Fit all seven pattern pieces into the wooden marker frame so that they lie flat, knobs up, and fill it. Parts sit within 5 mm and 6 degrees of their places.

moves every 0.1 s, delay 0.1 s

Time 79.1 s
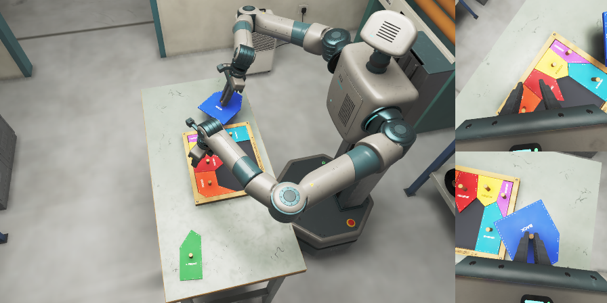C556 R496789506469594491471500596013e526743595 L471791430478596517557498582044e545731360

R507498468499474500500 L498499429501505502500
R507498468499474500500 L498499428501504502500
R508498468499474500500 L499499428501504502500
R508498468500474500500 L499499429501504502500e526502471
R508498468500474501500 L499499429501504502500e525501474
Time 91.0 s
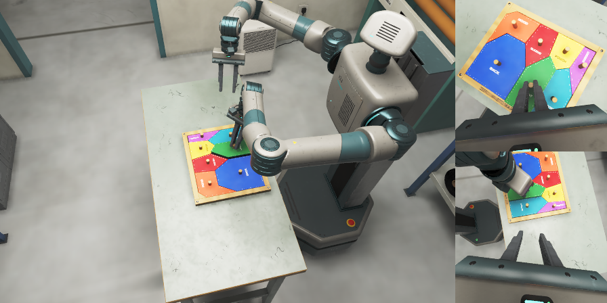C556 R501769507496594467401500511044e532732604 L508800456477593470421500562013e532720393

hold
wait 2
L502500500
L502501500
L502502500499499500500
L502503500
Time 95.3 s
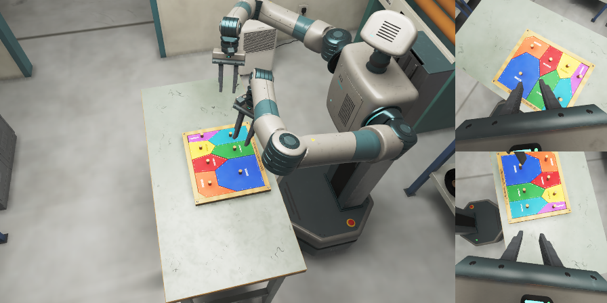C556 R501769507496594467401500511044e532732604 L514773444477593470421500561044e539698381

done
